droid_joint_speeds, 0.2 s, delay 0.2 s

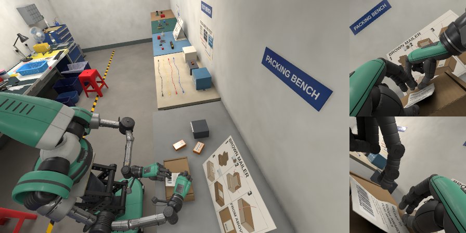R joints 41 19 -7 70 95 -64 -73, 643 -131 98, 34 62 -70, 34 62 71, 2, tips 9 39 124, 24 56 126, 6 56 125, -10 40 66, -22 39 59. L joints 71 9 -92 98 -21 -84 95, 546 -129 118, 72 -11 -69, -69 3 -72, 31, tips 15 -22 123, 24 -68 125, 6 -68 125, -10 -40 61, -22 -39 56. Torso joints 223. Base. Camera 636 -536 961, 1 72 -69, 99 -12 -11

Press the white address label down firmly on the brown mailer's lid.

[-0.01, 0.01, 0.00, 0.03, 0.00, 0.00, 0.02, 0.71, 0.012, -0.001, -0.002, 0.000, 0.000, 0.000, 0.000, 0.000, 0.000, 0.000, 0.000, 0.000, 0.000, 0.000, 0.000, 0.12, 0.68, 0.00, 0.71, 0.05, 0.02, -0.06, 0.70, 0.002, -0.023, 0.003, 0.000, 0.000, 0.000, 0.000, 0.000, 0.000, -0.001, 0.004, 0.009, 0.004, 0.001, 0.011, -0.001, 0.000, 0.000, 0.00]
